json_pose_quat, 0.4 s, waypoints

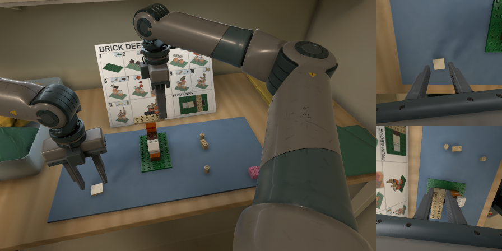R 649 -152 153, 0 0 -100, -99 -10 0, 31. L 480 48 53, 0 0 -100, 24 -97 0, 47. Camera 94 -183 585, 74 -7 -67, -10 -100 -1
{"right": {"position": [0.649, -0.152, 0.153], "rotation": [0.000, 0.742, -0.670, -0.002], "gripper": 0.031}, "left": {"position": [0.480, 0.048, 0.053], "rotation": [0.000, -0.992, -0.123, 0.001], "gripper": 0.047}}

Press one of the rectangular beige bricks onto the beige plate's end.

{"right": {"position": [0.650, -0.152, 0.150], "rotation": [-0.001, 0.742, -0.671, -0.002], "gripper": 0.000}}
